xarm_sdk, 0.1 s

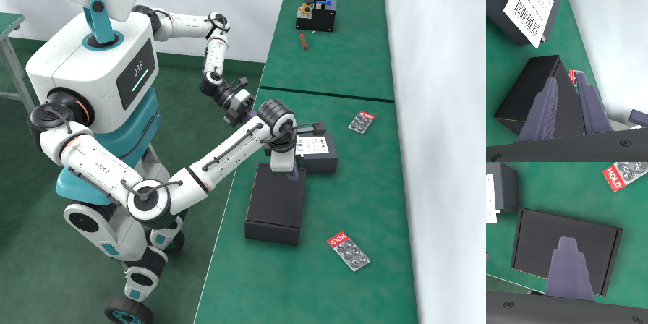R 577 -86 214, 17 29 -94, 11 -95 -28, 0. L 491 106 143, 84 -35 -41, 36 -19 91, 26. Base. Camera 628 -815 1004, -17 67 -72, 97 24 0
right.set_servo_cartesian([576.7, -85.8, 213.5, -163.5, -11.2, 3.3])
right.set_gripper_position(0)
left.set_servo_cartesian([490.8, 105.7, 143.1, 114.3, -2.1, 66.6])
left.set_gripper_position(173)
base.move(0.0, 0.0, 0.0)

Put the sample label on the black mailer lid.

right.set_servo_cartesian([577.6, -63.1, 207.5, -163.7, -11.2, 3.5])
left.set_servo_cartesian([492.2, 120.8, 139.1, 107.9, -0.9, 74.7])
